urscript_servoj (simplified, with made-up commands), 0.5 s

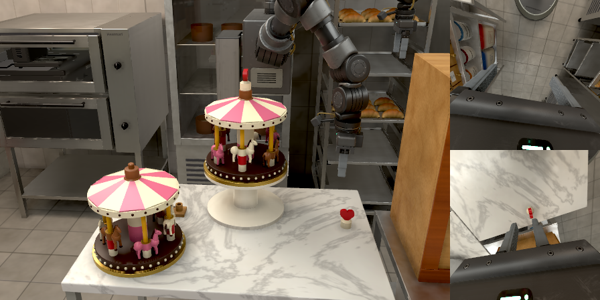R joints -16 128 -35 117 -30 14 122, 294 -603 197, -2 0 -100, 7 100 0, 30. L joints 131 -10 -115 70 -74 48 168, 527 -25 417, 0 0 -100, 0 100 0, 110. Torso joints 880. Base. Camera 162 -1761 755, -16 90 -40, 99 16 -2
right: servoj([-0.2753, 2.2375, -0.6028, 2.0354, -0.5181, 0.2509, 2.1215])
right: rq_move(186)
left: servoj([2.2805, -0.1723, -2.0036, 1.2274, -1.2993, 0.8408, 2.9299])
left: rq_move(0)
set_torso([0.880])
set_base([0.000, 0.000, 0.0000])

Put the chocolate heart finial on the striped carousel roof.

right: servoj([-0.6706, 2.0721, -0.3013, 1.9349, -0.4922, 0.0637, 2.1320])
left: servoj([2.2785, -0.1678, -2.0005, 1.2336, -1.2985, 0.8365, 2.9331])
set_torso([0.881])
set_base([0.000, 0.000, 0.0001])
